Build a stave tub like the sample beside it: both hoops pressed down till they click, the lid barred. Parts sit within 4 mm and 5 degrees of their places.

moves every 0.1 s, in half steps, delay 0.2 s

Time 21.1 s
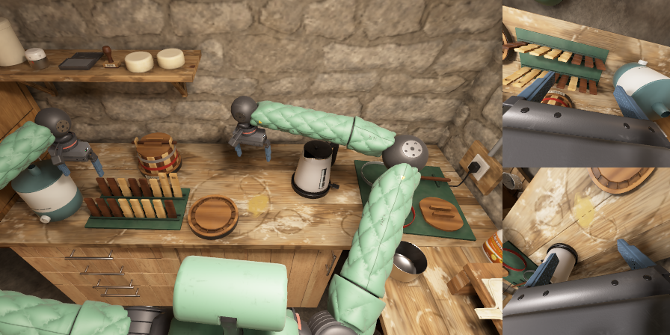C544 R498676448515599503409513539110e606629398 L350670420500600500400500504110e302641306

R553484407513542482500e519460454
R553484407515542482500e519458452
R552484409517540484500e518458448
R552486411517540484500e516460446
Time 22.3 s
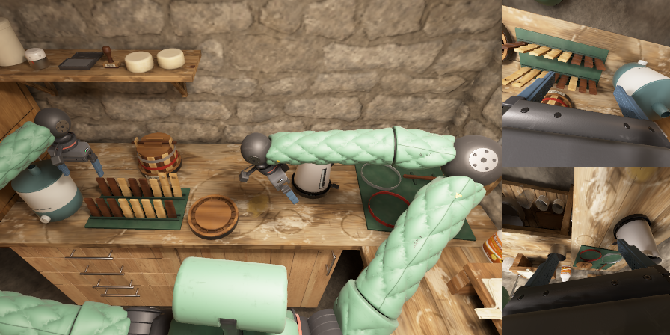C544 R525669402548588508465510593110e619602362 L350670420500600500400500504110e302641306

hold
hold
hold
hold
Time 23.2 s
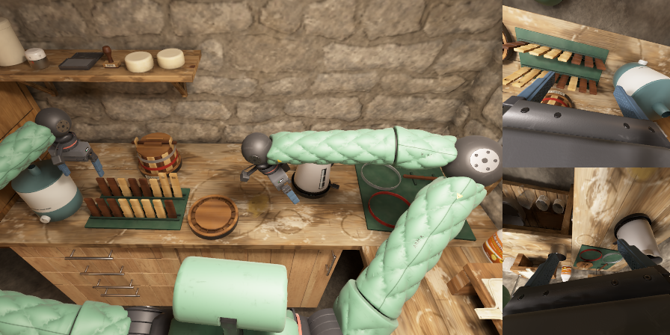C544 R525669401547588508465511593110e619602362 L350670420500600500400500504110e302640306

R500490498e493492509 L500488498e503488509
R503476496e493478509 L502474498e503474509
R503460496e495464507 L503458496e503458507
R503450496e495460507 L503450494e503452507
R503448496e495460507 L503446496e505450507
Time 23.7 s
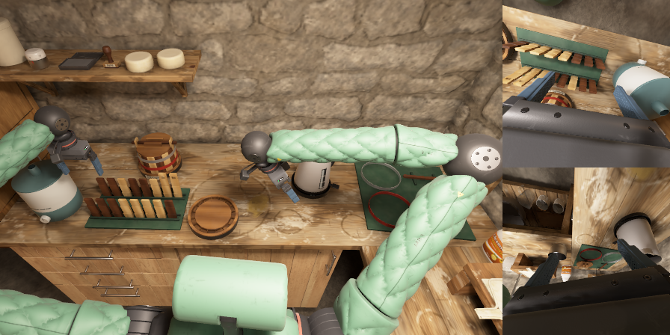C544 R525667401548588508465511593110e619600361 L350668421500600500400500504110e302638306

R502454498e495462509 L502452498e505452509
R502458498e495462509 L502458498e503456509
R502460498e495462509 L502458498e501458508
R503462496e495462509 L503460496e501458508
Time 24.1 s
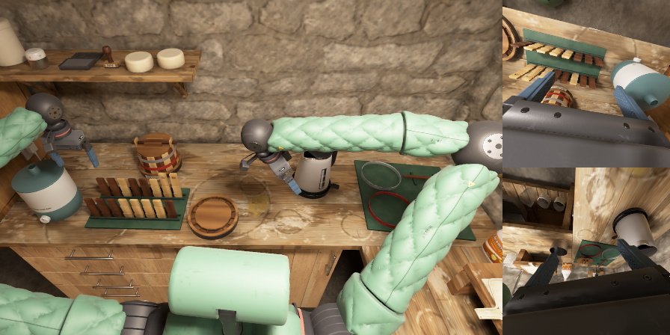C544 R525656401547588508465510593110e619591361 L350658420500600500400500504110e303628306

R503458496e495460509 L503456496e503454507
R503456496e495460509 L503456496e503454509
R502456498e495460509 L503454496e503454509
R502460498e494462511 L502458498e501456508
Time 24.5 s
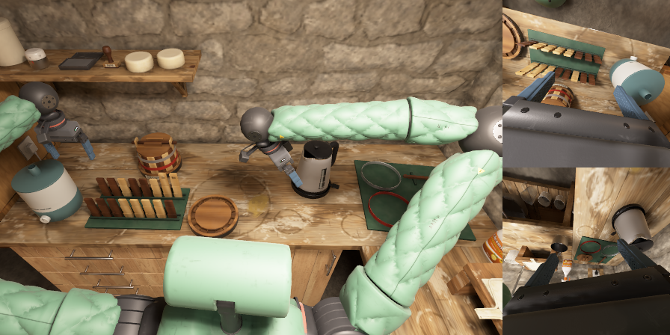C544 R525648401547588508465511593110e619582361 L350649420500600500400500504110e303620306

R502468498e494462513 L502466498e499462508
R503482496e494474511 L501480496e499474508
L501492496e501488508
hold
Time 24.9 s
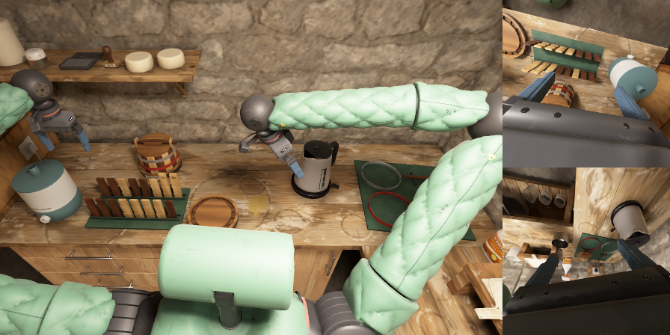C544 R525640401547588508465511593110e619573361 L350641421500600500400500504110e302611306

hold
hold
hold
B499503501
R502496498 B497511504
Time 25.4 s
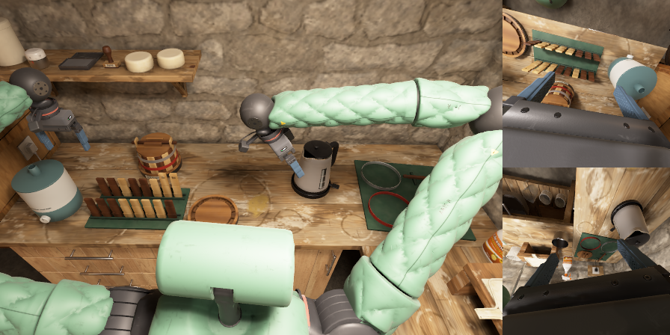C544 R525639401548588508465511593110e619572361 L350640421500600500400500504110e302611306

B495522508
B492531511
B489539514
L493500495 B488543515
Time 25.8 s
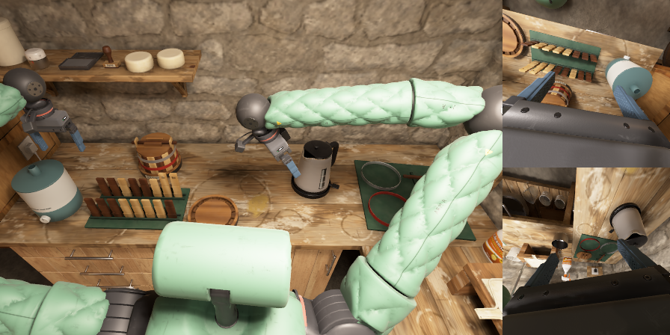C544 R521639401547588508464510593110e613571362 L345640418500600500400500503110e297611303

B489544516
B489542516
B490537514
B492530511
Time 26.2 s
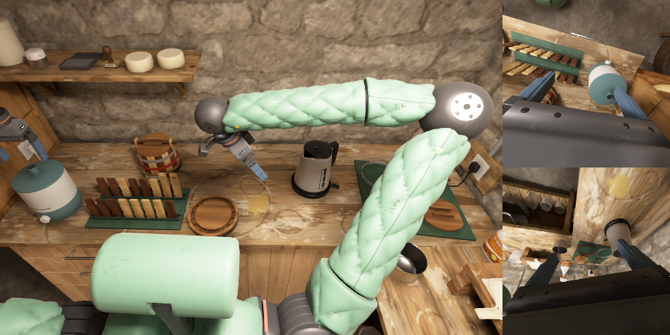C544 R495639398547587511460511591110e591571363 L319641407500600500400500498110e278611290

B495520507
hold
hold
hold
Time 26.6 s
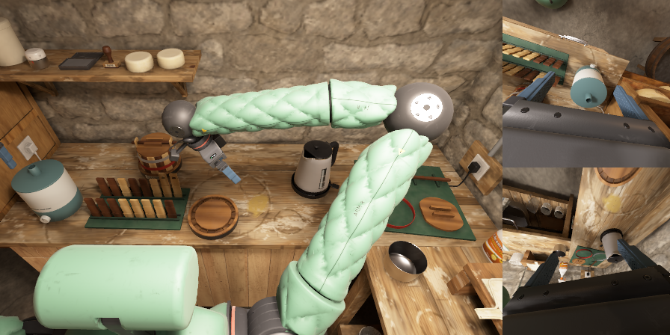C544 R479639395547588512457511590110e577572364 L302640398500600500400500495110e266609281

hold
hold
hold
hold
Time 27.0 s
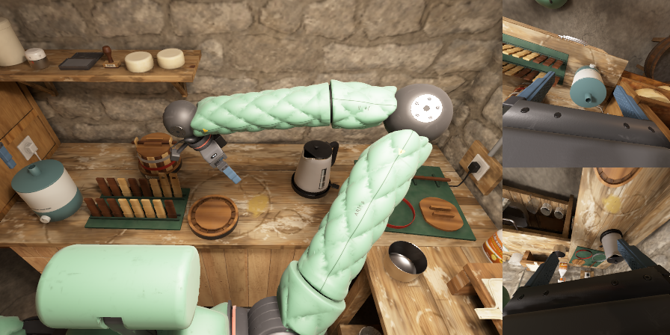C544 R480639396546588512457511590110e576572364 L303640399500600500400500495110e265610280

hold
hold
R506498499
hold
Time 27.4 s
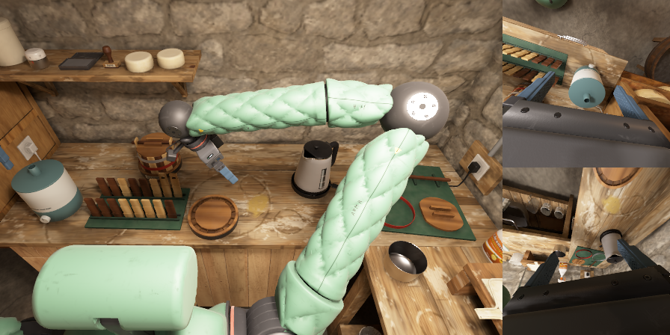C544 R478639395547588512457511590110e575572364 L302641398500600500400500495110e265611280

L499498496
L497498495
R501498496 L499496494502500500500
L501494492
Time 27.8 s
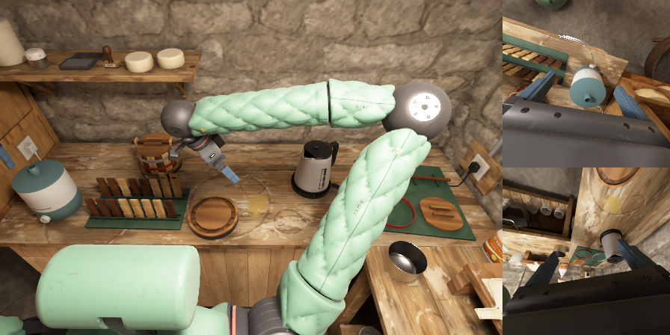C544 R479639395547588512457511590110e575572364 L303640399500600500400500495110e265611280

L501494492502500500500
L499496492504500501500e500500498
L497496491e501500496
L497494491504500501500e498504498
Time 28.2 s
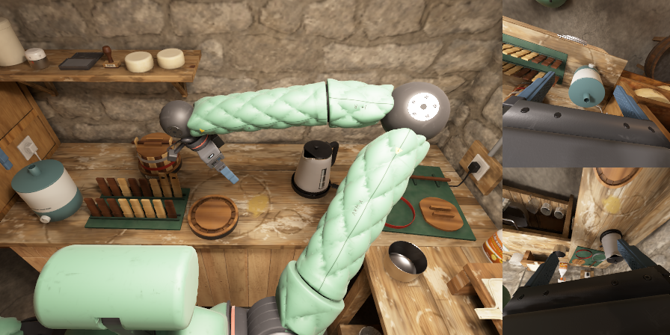C544 R478639395547588512457511590110e576572364 L301640398500600501400500495110e264612279

L495496491504500501500e497506495
L496496489504500501500e497506493
L496494487504500499500e497508493
L496494487506500499500e497510491
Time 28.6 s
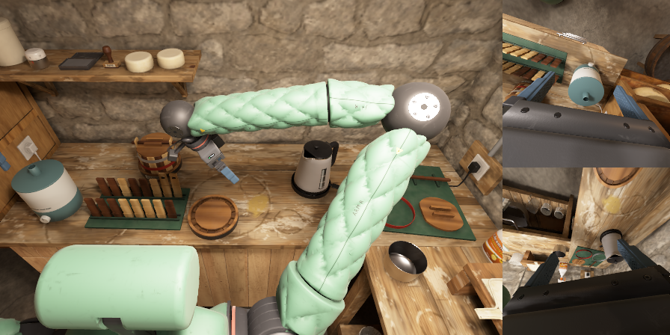C544 R478639395547588512457511590110e575572364 L300640396500600504400500495110e263614277

L496494487506502501500
L498494488506502501500
L498494490506500501500e495514493
L496494489506500501500e497510491
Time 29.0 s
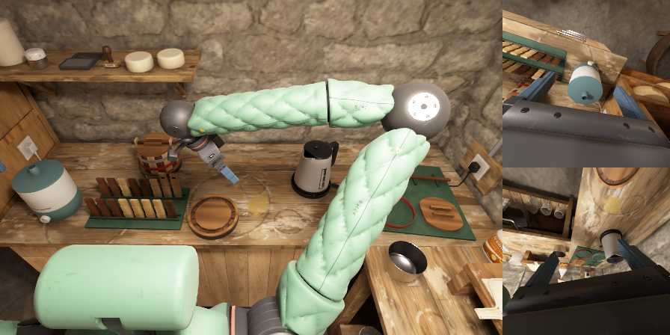C544 R478639395547588512457511590110e576572364 L299639394500600508400500495110e262617273

L496494487508502501500e496516489
L498496488508502501500e493520491
L498496488508502499500e495520493
L498496488508502499500e495522493
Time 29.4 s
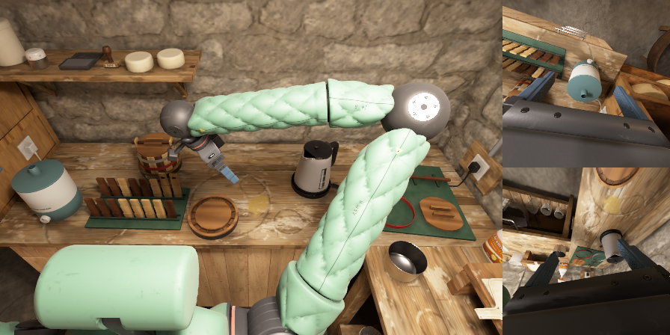C544 R478639395547588512457511590110e575572364 L298639392500599513400500496110e261622270

L500496488508502501500e493526495
L502494490508502501500
L501494492508502501500
L503496492510504502500
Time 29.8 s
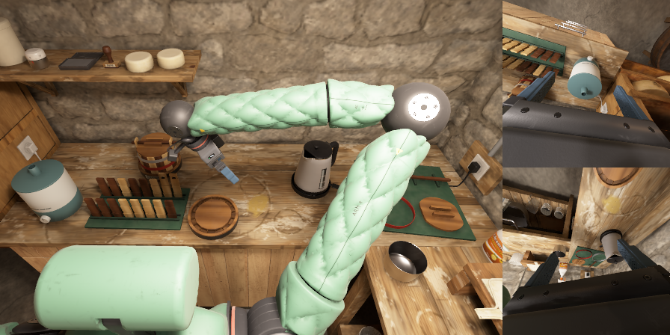C544 R478639395547588512457511590110e576572364 L297639390500598519400500498110e260627267

L505496493510504502500e492532501
L505494493510504502500e491534505
L507494493510504502500e491536507
L509494495510504500500e491536507
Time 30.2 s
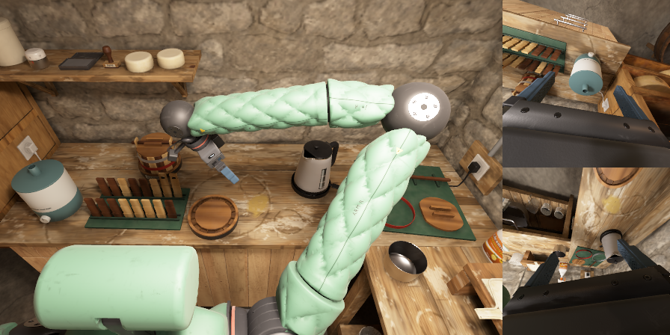C544 R478639395547588512457511590110e576572364 L297639389500597526400500500110e259633265

L510494498510504502500e490536511
L510492498510506502500e492534513
L512492498510506502500e492536515
L514490498512506502500e491540517
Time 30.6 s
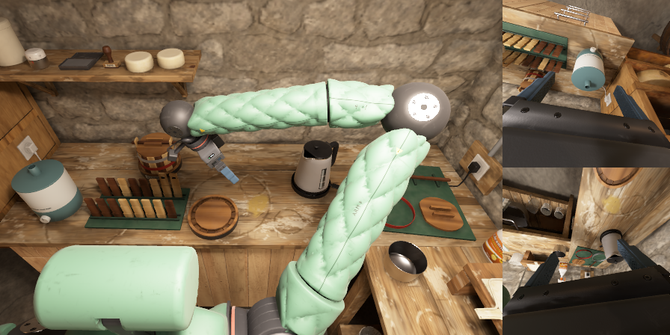C544 R478639395547588512457511590110e576572364 L298638389500594533400499503110e257639265

L516488500512506504500e493532521
L518488501512506504500e493532521
L520488503510506503500e492530525
L522486503512506504500e493530521
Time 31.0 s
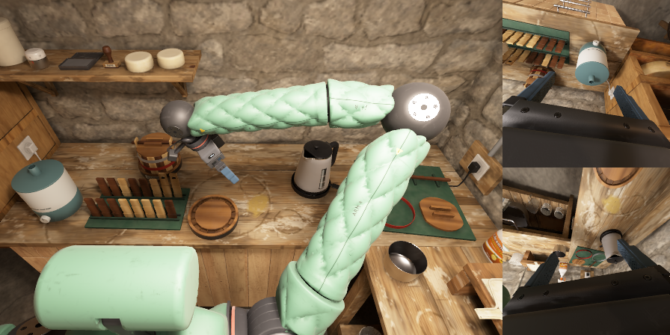C544 R478639395547588512457511590110e576572364 L301636389500591541400497508110e256646266

L522486503512506504500e494528525
L522484501512506504500e496524526
L526482504512508504500e494522523
L526482504512508504500e495522530
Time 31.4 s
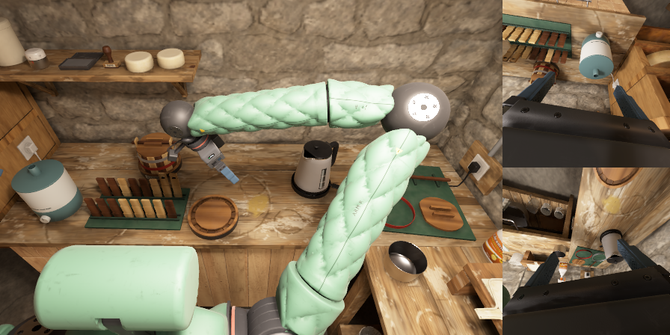C544 R478639395547588512457511590110e576572364 L304634390499588548401493512110e255652270

L528478504512508504500e496518528
L528478502511508506500e496514526
L528478502511506506500e496514528
L528476502511506506500e498510528
